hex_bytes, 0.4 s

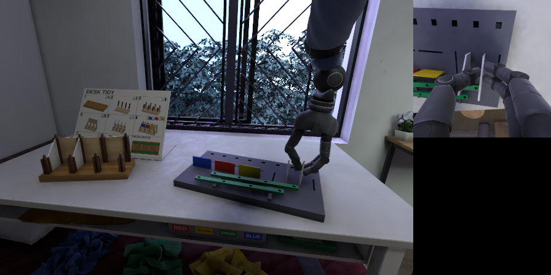R 299 289 609, -9 99 6, 91 11 -39, 1, tips 0 -12 177, 15 11 178, -15 11 179. Base. Camera 367, 0 31 95, 100 -1 0

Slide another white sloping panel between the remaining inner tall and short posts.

8057E777F6817F37FAFF4800800800800800800800800800800800800
